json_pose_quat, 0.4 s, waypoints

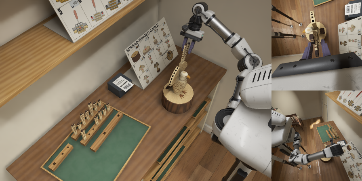R 630 -297 1224, -3 38 -92, 100 6 0, 28. Base. Camera 176 717 2209, 39 -49 -78, -79 -61 -1
{"arm": {"position": [0.630, -0.297, 1.224], "rotation": [0.143, -0.673, -0.714, -0.132], "gripper": 0.028}, "base": [0.000, 0.000, 0.000]}

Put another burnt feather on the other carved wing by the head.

{"arm": {"position": [0.627, -0.309, 1.290], "rotation": [0.056, -0.604, -0.771, -0.196]}}
